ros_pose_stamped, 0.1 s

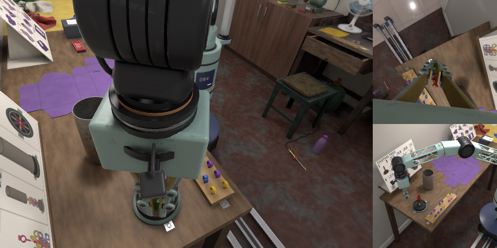R 842 -616 192, -5 3 -100, -56 -83 0, 9. Base. Camera 1030 -699 579, -61 42 -67, 49 87 8
pose: {position: {x: 0.8422, y: -0.6158, z: 0.1917}, orientation: {x: -0.956, y: 0.292, z: 0.031, w: 0.007}}
gripper: {position: 0.0088}
base: {forward: 0.0000, left: 0.0000, turn_left: 0.000}

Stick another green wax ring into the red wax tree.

pose: {position: {x: 0.8191, y: -0.6226, z: 0.1532}, orientation: {x: -0.940, y: 0.333, z: 0.071, w: 0.025}}
gripper: {position: 0.0001}
base: {forward: 0.0002, left: 0.0000, turn_left: 0.000}
